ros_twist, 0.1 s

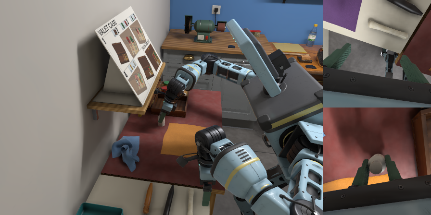R 590 -220 43, 34 -4 -94, -11 -99 0, 34. L 417 322 130, -1 1 -100, 0 -100 -1, 110. Base. Camera 536 939 818, 4 -85 -52, -100 -6 2

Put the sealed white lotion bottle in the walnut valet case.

right_twist: {linear: {x: -0.097, y: -0.009, z: 0.071}, angular: {x: 0.00, y: 0.00, z: 0.00}}
right_gripper: {position: 0.024}
left_twist: {linear: {x: 0.000, y: 0.000, z: 0.000}, angular: {x: 0.00, y: 0.00, z: 0.00}}
left_gripper: {position: 0.110}
cmd_vel: {linear: {x: 0.000, y: 0.000}, angular: {z: 0.00}}
